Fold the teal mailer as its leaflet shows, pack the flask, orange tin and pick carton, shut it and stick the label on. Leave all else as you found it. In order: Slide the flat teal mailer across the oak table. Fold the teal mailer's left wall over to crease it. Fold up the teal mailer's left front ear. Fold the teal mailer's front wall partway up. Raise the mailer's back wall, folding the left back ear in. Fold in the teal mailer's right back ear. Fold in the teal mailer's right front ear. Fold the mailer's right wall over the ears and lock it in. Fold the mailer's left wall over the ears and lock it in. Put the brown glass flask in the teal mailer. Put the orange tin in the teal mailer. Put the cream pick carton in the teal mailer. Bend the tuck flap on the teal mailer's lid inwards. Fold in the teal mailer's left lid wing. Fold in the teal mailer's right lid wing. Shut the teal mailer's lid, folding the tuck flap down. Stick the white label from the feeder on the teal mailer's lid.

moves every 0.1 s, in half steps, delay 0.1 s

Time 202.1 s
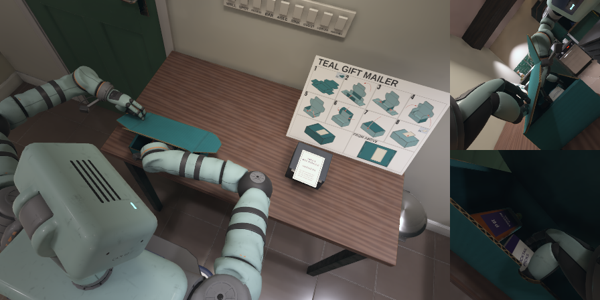C561 R459718364499600502538499593061t511502604i518575606m503577605e521671317 L429695389552583482422555528000t510455597i518443605m503448605e346657350

R502500504500500500500t502500501i500501500 L502502504500500500500t505532509i500503500m500499500
Rm500499500 Lt506536510i500506500
L503504503t507539509i499506499
Rt502502500 Lt507540508i498505499
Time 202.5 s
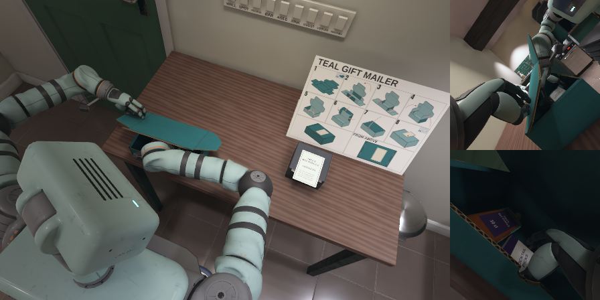C561 R460718365499600502538499593062t511501605i518576606m504576605e522671317 L429694390553583482422556528000t512459598i519445606m503447605e346657350

Lt508543507i498505499
R499502499t502499500i500501500m500501500 Lt507544505i500501500
Rm500501500 L496516499499500501500t507544503i501499500
Rt502501500m500499500 Lt507546502i501497500m500498500
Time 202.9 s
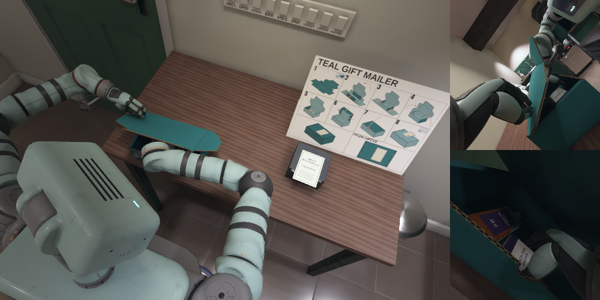C561 R460718365499600502538499593061t512503605i518577606m503577605e521671317 L430693390553583482422556528004t514464601i517448605m503447605e346657350

R497506500t501504500i500496500m500495500 L489506506497496497500t507551500i500493500m500494500
R497510500t501504500 L482490516494490489500t507550499
R497514497t501504500m500495500 L476480522494488483500t507546498
R497518497t501502500i500501500m500499500 L471476525492488479500t509537495
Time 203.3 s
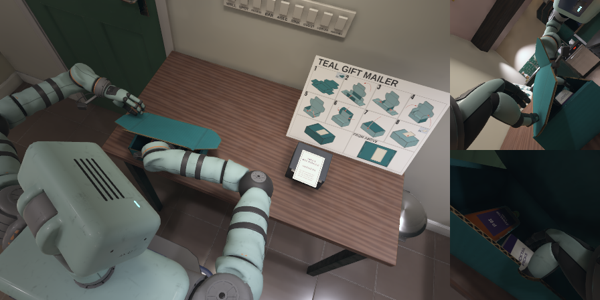C561 R460718365499600501538499593057t512504604i518573606m503574605e521671317 L427689393560578483425562522033t514488606i517442605m503442605e345657349

Rt502517499i500491500m500494500 L464474532491490475500t509526495
R498518496t503531495i500482498m501489499 L460472539491494472500t503500499
Rt505540491i500476496m501486498 L463470536492494470500t494476503
Rt504534493i500480497m500489498 L467468529491490472500t492473503
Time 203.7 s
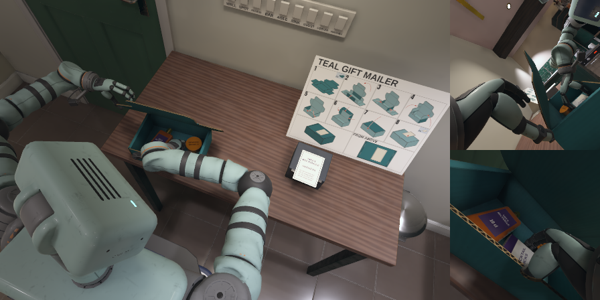C561 R459718365499600501537499593050t511508604i518570605m503572605e522671317 L420684399573566482436576515053t521507603i517442605m503441605e344659349

Rt504527495i500484498m500489499 L472460512490482476500t494478500
Rt503519498i500489499m500492500 L479452496490476482500t496488499
Rt502514499i500492500m500493500 L483448486490472485500
Rt502510500i500495500m500495500 L484448485488470483500
